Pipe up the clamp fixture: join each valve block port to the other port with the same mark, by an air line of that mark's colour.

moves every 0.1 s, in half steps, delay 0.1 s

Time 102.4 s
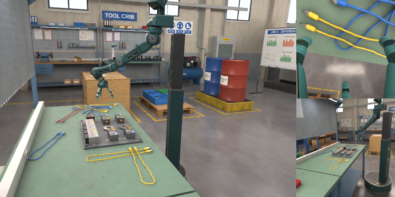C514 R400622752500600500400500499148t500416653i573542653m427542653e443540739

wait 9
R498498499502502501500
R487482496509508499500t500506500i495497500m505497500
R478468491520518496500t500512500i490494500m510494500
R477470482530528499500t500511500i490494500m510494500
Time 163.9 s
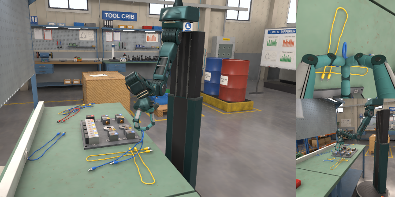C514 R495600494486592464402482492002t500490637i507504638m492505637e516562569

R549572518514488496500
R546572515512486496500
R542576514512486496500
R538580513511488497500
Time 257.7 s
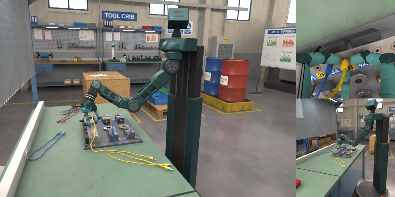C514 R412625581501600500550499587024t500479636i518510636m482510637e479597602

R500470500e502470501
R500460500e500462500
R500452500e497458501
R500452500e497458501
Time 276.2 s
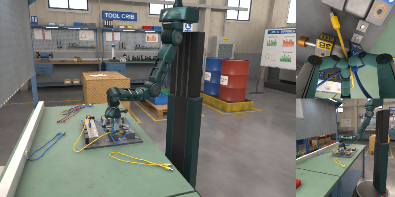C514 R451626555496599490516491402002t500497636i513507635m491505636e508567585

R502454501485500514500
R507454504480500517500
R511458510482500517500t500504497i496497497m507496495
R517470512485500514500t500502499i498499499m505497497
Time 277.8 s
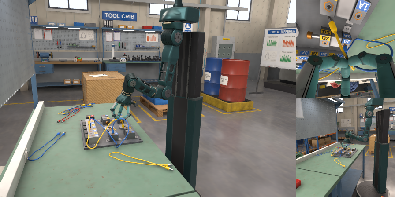C514 R460607558471588463515466407002t500497636i513507636m491505637e526575600

R515528501499512496500
R497548495508508488500
R484562492516502482500
R474564489521500480500
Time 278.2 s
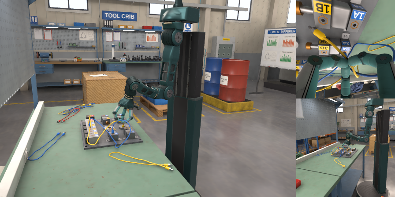C514 R462615559473590467506467406002t500497636i512507636m491505637e529575602

R474556489521500482500i497498498m506496496
R485532493515500488500t500504497m507496495
Rt500505497i496497497m508495495
R502500501t500504497i496498497m507496495
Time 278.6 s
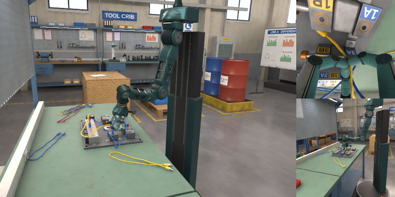C514 R458624557483596479503479402002t500497636i512507636m491505637e519573594

Rt500503498i498499498m506497496
hold
hold
hold
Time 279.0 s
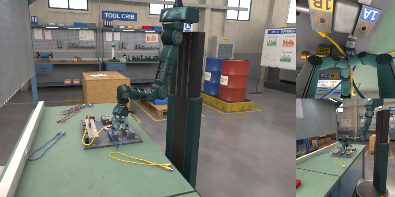C514 R458624557483596479504479402001t500497636i513507636m491505637e519573594

hold
hold
hold
hold
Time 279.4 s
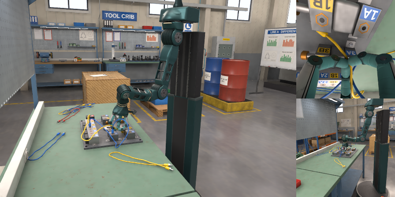C514 R458624557483596478504479402001t500497636i513507635m491505637e519573594

hold
hold
hold
R500496500
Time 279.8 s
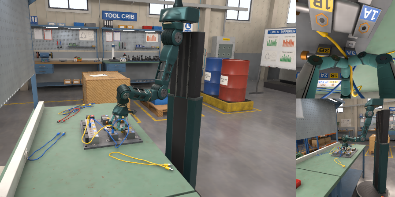C514 R458624557483596479504479402001t500497636i513507635m491505637e519573594

R498478499496494505500
R495458496492488510500
R498444499489486513500
R503436503489488515500
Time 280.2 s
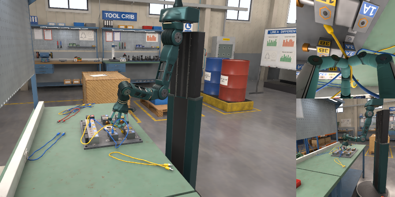C514 R458618557480594474510475404001t500497636i513507635m491505637e521573595

R511436506486490516500
R516442508486490516500
R525456513487494513500t500504498i497498498m507496496
R531472514491498510500t500505497i496498498m508496495
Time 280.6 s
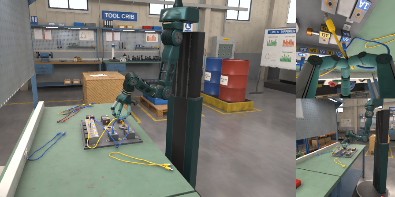C514 R460604558471588463521468408002t500497636i512507635m491505637e526575600

R529490514494500506500t500505496i495497497m508495494
R524504510t500506496i494496496m510494493
R515506507t500505496i495497496m509495494
Rt500503497i498499498m506497496
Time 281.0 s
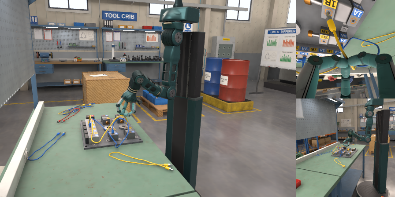C514 R466603561468585459522465409001t500497637i512507636m491505637e534576606

R500502500
hold
Rt500504498
hold
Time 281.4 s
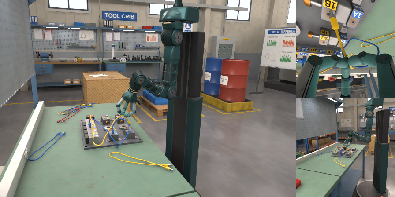C514 R466603561468585459522465409002t500497636i512507635m491505637e534576606

hold
hold
hold
Ri498499499
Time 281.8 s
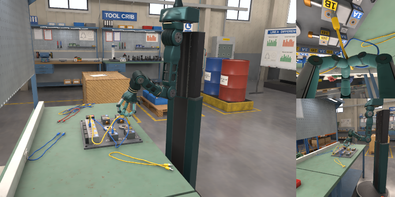C514 R466603561468586459522465409001t500497637i512507635m491505638e534576606

hold
Rt500504497i498499499m507496495
Rt500505496i497498498m508495494
Ri496498498m509495494
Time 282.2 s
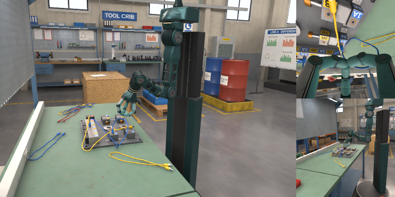C514 R466603561468586459522465409000t500498637i511506634m491505638e534576606

Rt500504496i496498498m510494493
Rt500504495i495497497m510494492
R502502501505492497500t500502496i497498498m508495494
R505506504511480491500t500493499i502501500m500500497
R509508505517470487500t500484502i507504502m492505499
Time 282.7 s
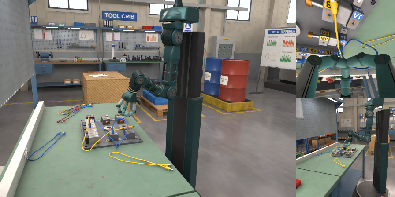C514 R467603561471587460526467409000t500496636i510506634m492505637e534576606

R511510506520462485500t500483501i508505503m489506500
R513512506522458484500m491505501
R511512506523458482500t500496499
R511514506523458480500
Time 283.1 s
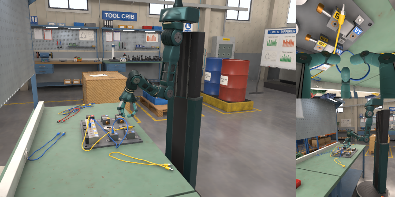C514 R470606563492595469548476416024t500479637i517510636m482510636e530576603

R509514503523458480500t500501500m501500500
R508516503523460480500
R508518503525460481500
R506518500525460481500
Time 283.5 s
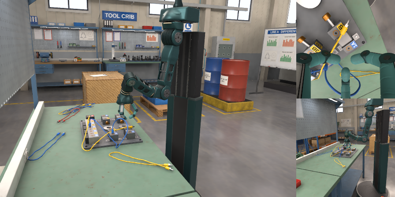C514 R472610564514598488569482430024t500480637i518510637m482510636e524574598

R506518500524460478500
R506520502524462478500
R506520502524462478500
R504518499521464482500
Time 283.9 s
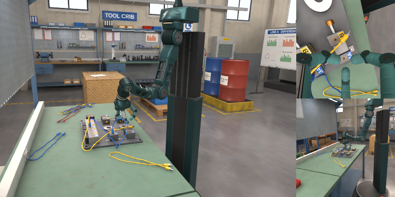C514 R474614565530595514585481450024t500480637i518510637m483510636e519573593

R503516499518472485500
R503510499511482491500
hold
hold
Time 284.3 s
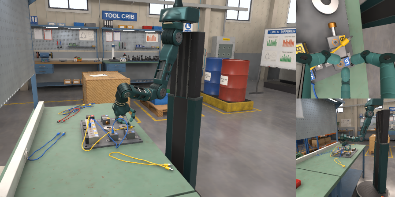C514 R475616565534589530591477464024t500480637i518510637m483510636e517571588

R503502505
R510512522497502501500
R517522539496502505500
R522526549496502507500
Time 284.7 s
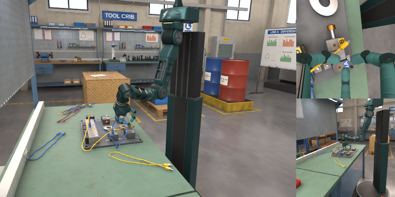C514 R476618569534590529591478464024t500480637i518510637m483510636e518572590

R520526549496502505500
R513524530497502503500
R503522509
R498516499
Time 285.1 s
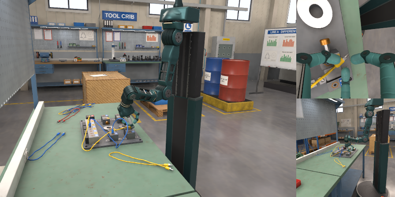C514 R479624577531592526591480463024t500480637i518510637m483510636e526575599

R499512497
hold
hold
hold
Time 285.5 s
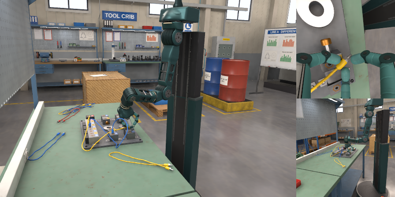C514 R479626576531591526591480463024t500480637i518510637m483510636e526575599

hold
R500500500t500503500i497499500m502499500
Rt500505500i496497500m504498500
Rt500505500m504498500
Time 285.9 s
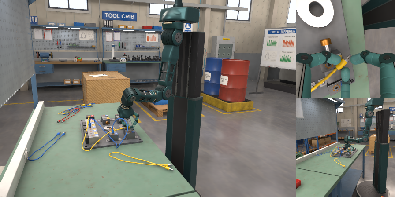C514 R479626576531591526591480463021t500481637i517510637m484509636e526575599

Rt500504500i495497500m504498500
Rt500504500i495497500m504498500
Rt500500499i498499499m502499499
Rt500503497i496498496m505497496
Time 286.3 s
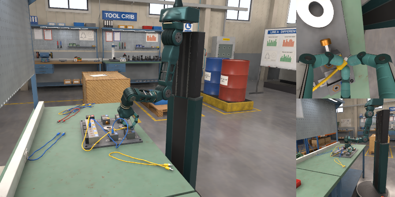C514 R479626577531591526591480463012t500486637i511506637m487508637e526575599

Rt500506494i493496493m509495492
Rt500507494i492495493m510494492
Rt500506496i497498498m508495494
Ri502501502
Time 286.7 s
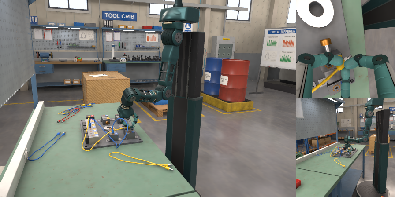C514 R479626576531591526591480463007t500485636i505503630m487507636e526575599

R500494500i504502504
R500488500m508495494
R500478500i501500502
R500470500497500501500
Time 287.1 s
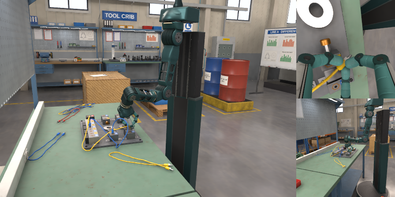C514 R479624577531591526591480463009t500485636i507504633m487507636e526575599

R500460500492494506500
R494456500483488513500
R470460494472484520500
R442468485467480525500i500499500m507494494
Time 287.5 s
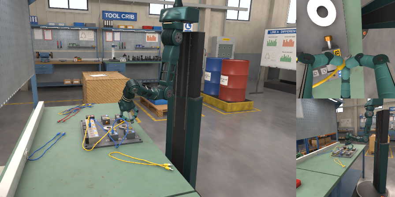C514 R477615576523596518594483471009t500485636i507504633m487507636e528575601

R428480481464478526500m507494494
R425488477464478526500m508494493
R422490474465480529500t500507495i498498499m509493492
R421490472465480530500t500508494i497498498m510492491
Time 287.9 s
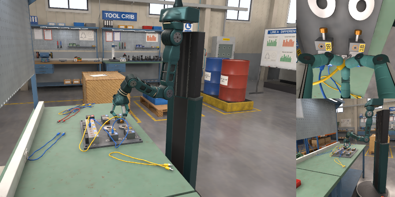C514 R461611570503600494599496490009t500485636i507504633m487507636e530576604

R430504475463480530500i497498498m511492491
R444522479465480529500m511492491
R470538490471484524500i499499501m511492491
R496546499477490518500t500509493i500499501m510491490
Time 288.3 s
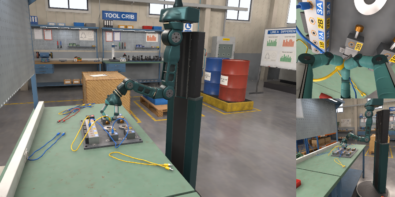C514 R447613564486594468599516503007t500485636i505503631m488507636e532576607

R506532502i500499501m510491490
R504512501497500503500t500507494i502500503m509492492
R500502500499500502500t500506495i504501504m507493493
Ri504502504m507493493
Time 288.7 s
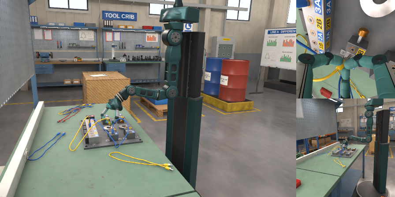C514 R447618565482590460597522505007t500485636i505503631m488507636e537576609

Ri504501504m507492493
Ri502500502m507493493
Ri500499501m507493493
Ri499499500m507493493
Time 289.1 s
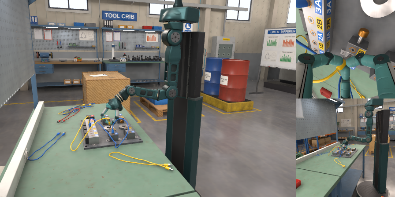C514 R447618565481590460597522505010t500485636i509505634m488507636e538576609

Ri499499499m507493493
Ri500499499m507493493
Ri500499500m507493493
Ri500499500m507493493
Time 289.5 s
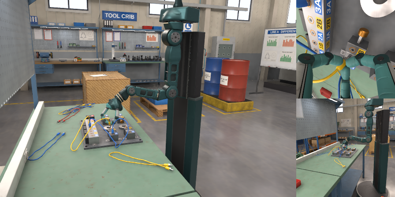C514 R447618564482590460597522505010t500485636i508505633m488507636e538576609

Ri500499500m507493493
Ri500499500m507493493
Ri500499500m507493493
Ri500499500m507492493
Ri500499500m507492493
Ri500499500m507492493
R500504500i500499500m507492493
R499516497499500496500i500499500m507492493
R497524495498500493500i500499500m507492493
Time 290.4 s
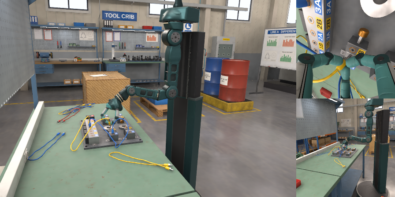C514 R447619564482590460597522505010t500485636i508505633m488507636e538576609

R497522497i500499500m507492493
R498516499i500499500m507492493
R500510500i500498500m507492493
R502506501i500499501m507492493
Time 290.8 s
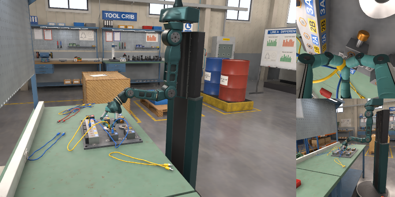C514 R447623564484590459598519505010t500485636i508505633m487507636e536576608

R502504501i501499501m507492493
Ri501499501m507492493
Ri501499501m507492493
Ri501499501m507492493
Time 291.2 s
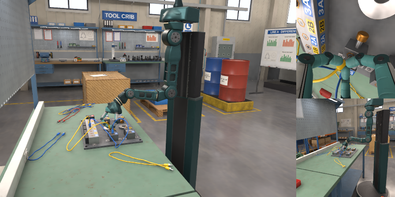C514 R447624564484590459598519505009t500485636i508505633m488507636e536576608

Ri501498501m507492493
Rt500507495i501498501m507492493
R501500503i501498501m507492493
R502500507i501498501m507492493
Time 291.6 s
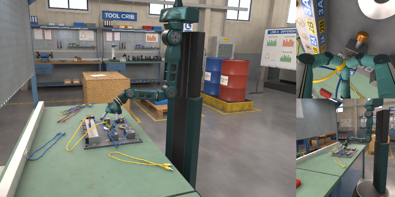C514 R447624564484590459598519505010t500485636i509505633m488507636e536576608

R504500508503500499500i500498501m507492493
R504502508t500507495i499497500m508491492
R504502508503500499500t500508494i497496498m509491491
R505502510503500499500t500509494i497496497m510490490
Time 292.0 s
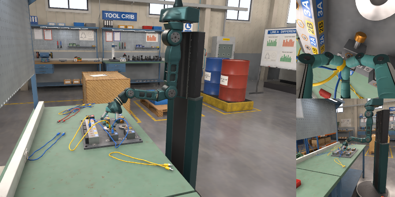C514 R447624565485590460598519505009t500485636i508505634m488507636e537576608

R505504510503500499500i498496497m509490490
R506504508504500499500t500508495i499497499m509490491
R505506504504500506500i500497500m509490491
R504508501504500506500i500498500m509490491
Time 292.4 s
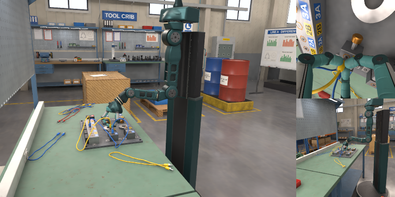C514 R448624567485591462598519505008t500485636i506504632m488507635e537576609

R500508500497500491500i500498500m509490491
R496508499493500483500i500497499m509490490
R498506499497500495500i500497499m509490491
R504504501504500508500t500509494i500497499m509490491
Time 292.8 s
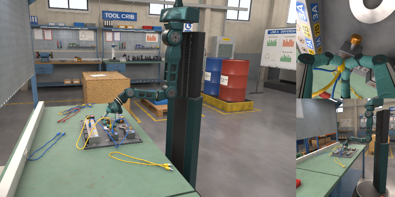C514 R448625567488591461599515505008t500485636i506504633m488507635e536576608

R504504501i500497500m509489492
R502504501502500501500t500508494i500497499m509489491
Ri500497499m509489491
Ri500497499m509489491
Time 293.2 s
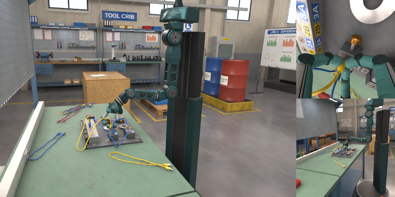C514 R448625567485591462598518505008t500485636i507504633m488507635e537576609

Ri500497499m509489491
Ri500497499m509489491
Ri500497500m509489492
Ri500497500m509489492
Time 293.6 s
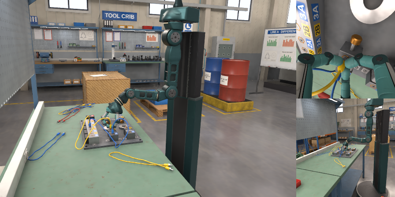C514 R448625567485591462598518505008t500485636i507504633m488507635e537576609

R500500500500500500500i500497500m509489492
Ri500497499m509489491
Rt500509493i501497499m509489491
Rt500509494i501497500m509489492
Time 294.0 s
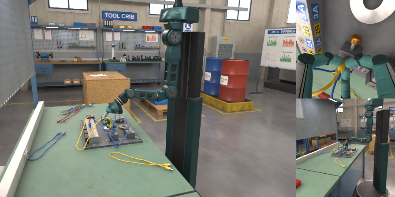C514 R448625567485591462598518505008t500485636i507504633m488507635e537576609

Ri501497500m508489491
Ri501497500m508489491
Ri501497499m508489491
Ri501497500m508489492
Rt500507496i501498500m508492494
Rt500503498i500499500m503496498
R500500500503500499500t500499500i501500500m499500500
R499500497513500494500i501501500
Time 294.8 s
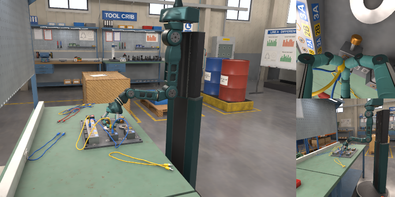C514 R448625567485591462598518505008t500485636i507504633m488507635e537576609

R496498494525500489500t500498500i502501500m499501500
R496496494533500488500t500499500
R496494494536498487500
R497494495534498486500
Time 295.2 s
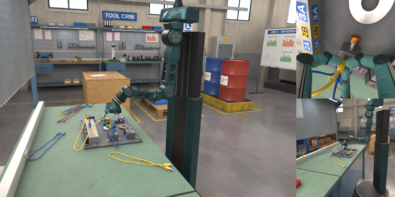C514 R448625567491597478599511507011t500483636i508505633m486508635e531576606

R497496495532500485500
R499496496520500490500t500501500
Rm501500500
hold
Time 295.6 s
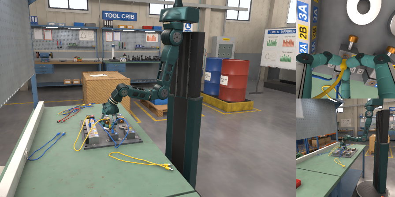C514 R447624566500600499600500509012t500483636i509505633m486508635e522574600

hold
Rt500505500i499499503m503498501
hold
Rt500499501i501501503m499500501
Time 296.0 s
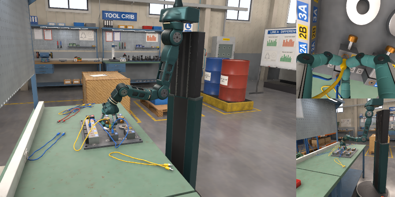C514 R448624566500600500600500509010t500484636i509505634m487507636e522574600

Rt500505495i493496494m508495493
Rt500513489i484491484m517490484
R500502500t500519484i478488476m523487476
Rt500518486i479488477m523487478
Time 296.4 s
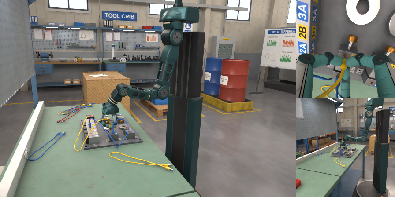C514 R448624566501600500600500509008t500486635i508505635m488507635e522574600

hold
R500502500
R500508500
R502514501503500499500
R503518503
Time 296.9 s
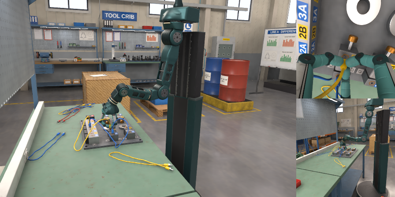C514 R448624566500600499600500510008t500486635i508505634m488507635e522574600

R503522503501500496500
R503526503
R506528502504500495500
R504530501i480488480
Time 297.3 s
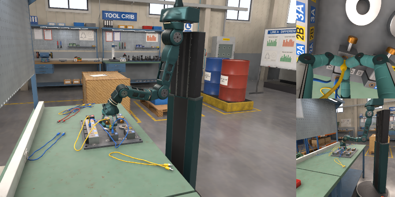C514 R448626567501600500600499509008t500486635i508505633m488507635e522574600

R506530502
R506536502502500494500
R506538502
hold
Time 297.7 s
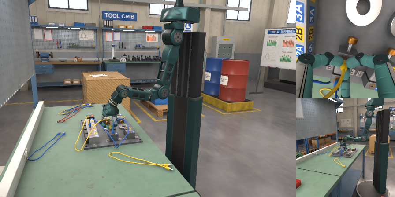C514 R448626567501600500600499510008t500486634i508505633m488507635e521574600

R506530500
R503514499503500499500
R501504498500500500500
R501504498
